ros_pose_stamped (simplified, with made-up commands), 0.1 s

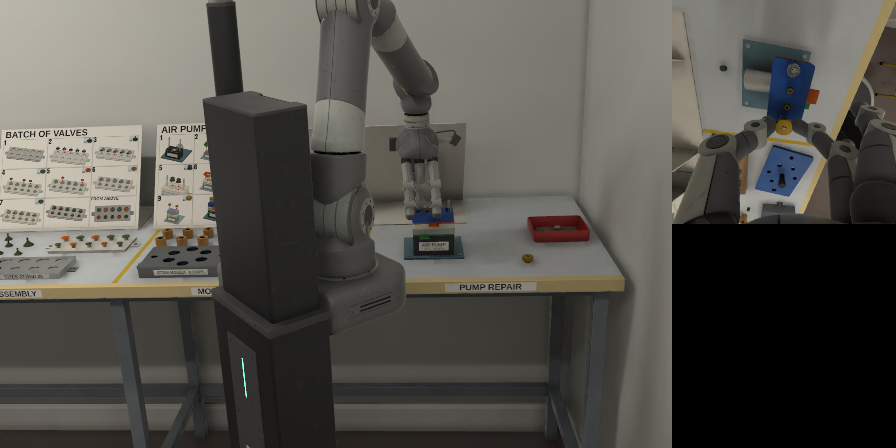R 435 219 941, 0 0 -100, -54 -84 0, 19, tips 0 -22 175, 30 96 176, 0 20 178, -30 96 176. Base. Camera -698 -1167 1521, 51 79 -33, 83 -56 -5
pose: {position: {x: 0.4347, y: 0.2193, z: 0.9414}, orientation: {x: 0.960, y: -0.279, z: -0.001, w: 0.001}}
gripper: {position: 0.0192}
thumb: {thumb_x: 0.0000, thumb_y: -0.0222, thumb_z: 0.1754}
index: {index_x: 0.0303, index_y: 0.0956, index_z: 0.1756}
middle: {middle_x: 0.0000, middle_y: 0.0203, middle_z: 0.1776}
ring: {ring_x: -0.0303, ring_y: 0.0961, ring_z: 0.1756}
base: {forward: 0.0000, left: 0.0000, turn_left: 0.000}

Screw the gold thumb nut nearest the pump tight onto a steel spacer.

pose: {position: {x: 0.4331, y: 0.2204, z: 0.9413}, orientation: {x: 0.946, y: -0.326, z: -0.001, w: 0.002}}
gripper: {position: 0.0036}
thumb: {thumb_x: 0.0000, thumb_y: 0.0093, thumb_z: 0.1593}
index: {index_x: 0.0303, index_y: 0.0968, index_z: 0.1752}
middle: {middle_x: 0.0000, middle_y: -0.0262, middle_z: 0.1496}
ring: {ring_x: -0.0303, ring_y: 0.0969, ring_z: 0.1753}
base: {forward: -0.0002, left: 0.0000, turn_left: 0.000}
